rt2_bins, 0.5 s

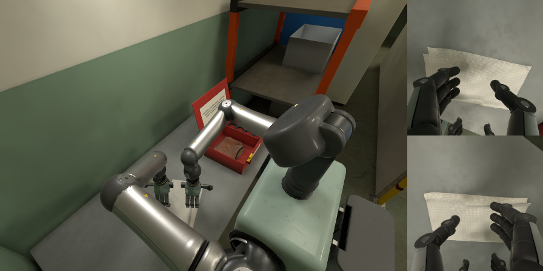R 428 -45 103, 1 2 -100, -53 85 1, 57, tips 0 -38 145, 23 36 147, 0 36 147, -23 37 146. L 548 33 102, -3 0 -100, 51 -86 -1, 57, tips 0 38 145, 23 -37 147, 0 -36 147, -23 -37 147. Base. Camera 91 324 1016, 43 -59 -69, -81 -58 -1

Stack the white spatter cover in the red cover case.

0 128 135 96 129 128 109 138 128 128 128 128 128 128 128 128 128 128 128 128 129 122 96 127 129 110 138 128 128 128 128 128 128 128 128 128 128 128 128 128 128 128
